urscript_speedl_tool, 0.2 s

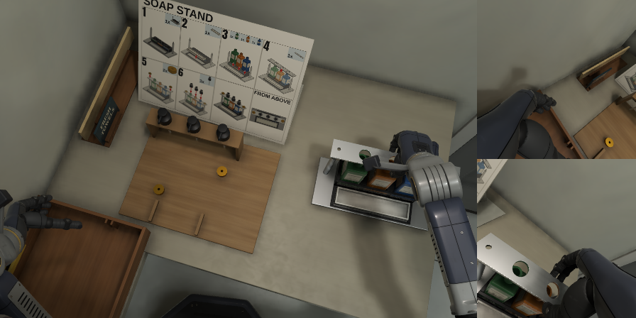R 337 901 331, 1 100 2, 25 -2 97, 39, tips 15 19 124, 24 72 126, 7 73 126, -10 43 56, -22 42 51. L -375 875 211, 59 75 30, 75 -39 -53, 96, tips 15 12 123, 21 -106 124, 4 -106 125, -13 -107 122, -28 -104 102. Base. Camera 1072, -1 94 35, 100 1 0

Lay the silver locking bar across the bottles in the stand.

speedl(in_tool([0.009, -0.003, -0.003, 0.00, 0.00, 0.00]), a=5) # right
rq_move(192) # right
set_thumb([0.000, 0.000, 0.000]) # right
set_index([0.000, 0.000, 0.000]) # right
set_middle([0.000, 0.000, 0.000]) # right
set_ring([0.000, 0.000, 0.000]) # right
set_little([0.000, 0.000, 0.000]) # right
speedl(in_tool([0.000, 0.000, 0.000, 0.00, 0.00, 0.00]), a=5) # left
rq_move(0) # left
set_thumb([0.000, 0.000, 0.000]) # left
set_index([0.000, 0.000, 0.000]) # left
set_middle([0.000, 0.000, 0.000]) # left
set_ring([0.000, 0.000, 0.000]) # left
set_little([0.000, 0.000, 0.000]) # left
set_base([0.000, 0.000, 0.00])
